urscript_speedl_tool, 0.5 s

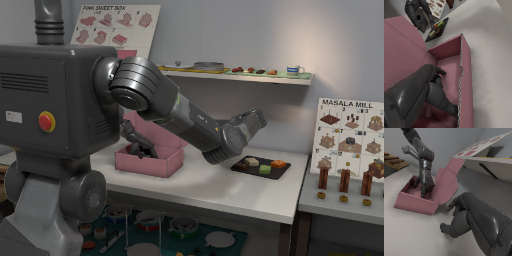R 58 432 1380, -45 87 18, -67 -47 58, 22, tips 15 21 124, 15 73 125, 7 44 74, -10 40 66, -21 39 60. L -175 524 1384, 0 100 0, -99 0 -16, 73, tips 15 14 122, 15 -105 124, 6 -44 74, -10 -40 66, -22 -39 59. Base. Camera 536, 0 26 97, 100 -2 0

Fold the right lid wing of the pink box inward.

speedl(in_tool([-0.006, 0.072, 0.041, -0.08, -0.01, 0.05]), a=5) # right
rq_move(196) # right
set_thumb([0.000, 0.000, 0.000]) # right
set_index([0.000, 0.000, 0.000]) # right
set_middle([0.000, 0.000, 0.000]) # right
set_ring([0.000, 0.000, 0.000]) # right
set_little([0.000, 0.000, 0.000]) # right
speedl(in_tool([-0.001, 0.000, 0.001, 0.00, 0.00, 0.00]), a=5) # left
rq_move(69) # left
set_thumb([-0.001, -0.005, 0.001]) # left
set_index([0.001, -0.002, -0.002]) # left
set_middle([0.000, 0.000, 0.000]) # left
set_ring([0.000, 0.000, 0.000]) # left
set_little([0.000, 0.000, 0.000]) # left
set_base([0.000, 0.000, 0.000])
